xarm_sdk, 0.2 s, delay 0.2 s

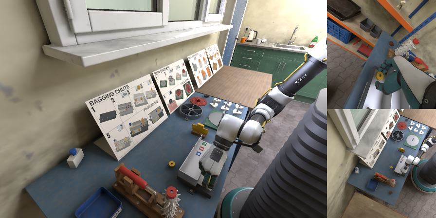R 429 -315 52, -1 -1 -100, 99 14 -1, 30, tips 16 26 124, 24 71 125, 6 71 125, -10 43 56, -22 41 52. Base. Camera 798 -217 586, -59 -59 -55, -73 69 4
arm.set_servo_cartesian([428.5, -314.5, 52.0, -179.6, 0.5, 97.9])
arm.set_gripper_position(266)
arm.move_thumb(16.0, 25.9, 123.7)
arm.move_index(24.5, 70.5, 125.4)
arm.move_middle(6.1, 71.4, 125.2)
arm.move_ring(-9.7, 43.1, 56.1)
arm.move_little(-22.3, 40.9, 51.7)
base.move(0.0, 0.0, 0.0)

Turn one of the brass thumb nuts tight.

arm.set_servo_cartesian([429.2, -313.5, 51.8, -179.6, 0.4, 145.8])
arm.set_gripper_position(307)
arm.move_thumb(15.4, 22.1, 124.8)
arm.move_index(23.2, 71.7, 125.4)
arm.move_middle(6.2, 71.6, 125.2)
arm.move_ring(-9.7, 40.4, 65.2)
arm.move_little(-20.9, 39.4, 58.3)
base.move(0.1, 0.2, 0.0)
